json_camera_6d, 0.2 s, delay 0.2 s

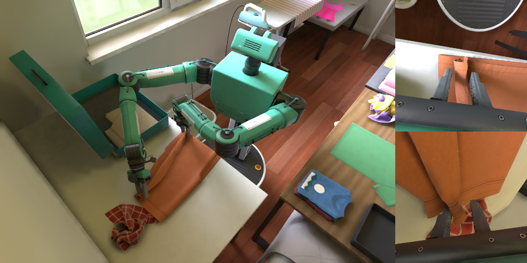R -254 295 1161, 16 97 16, 80 -4 -59, 31. L -68 2 1420, 7 72 69, 74 42 -52, 31. Base. Camera 1896, 5 -63 -77
{"right": {"position": [-0.254, 0.295, 1.161], "rotation": [0.571, -0.222, 0.791, 0.805, -0.041, -0.592], "gripper": 0.031}, "left": {"position": [-0.068, 0.002, 1.420], "rotation": [0.664, -0.552, 0.505, 0.745, 0.424, -0.516], "gripper": 0.031}, "base": [0.000, 0.000, 0.000]}

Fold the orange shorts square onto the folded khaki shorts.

{"right": {"position": [-0.263, 0.286, 1.165], "rotation": [0.570, -0.222, 0.791, 0.816, 0.043, -0.576], "gripper": 0.031}, "left": {"position": [-0.076, -0.005, 1.421], "rotation": [0.663, -0.552, 0.505, 0.747, 0.449, -0.491], "gripper": 0.031}, "base": [0.000, 0.000, 0.000]}
